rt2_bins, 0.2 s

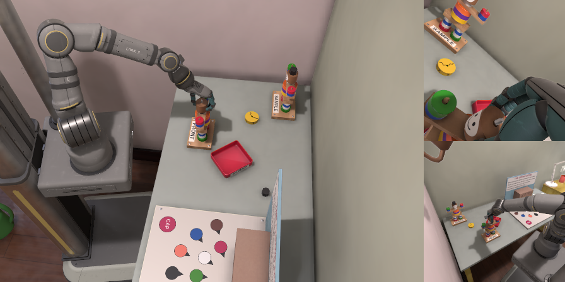R 429 132 936, -2 2 -100, 93 -37 -2, 35, tips 13 13 105, 18 61 106, 3 60 106. Base. Camera 399 -717 1961, 4 56 -83, 100 -8 -1

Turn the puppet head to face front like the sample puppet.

0 128 128 128 128 128 130 197 129 133 127 128 125 127 128 127 127 128 128 128
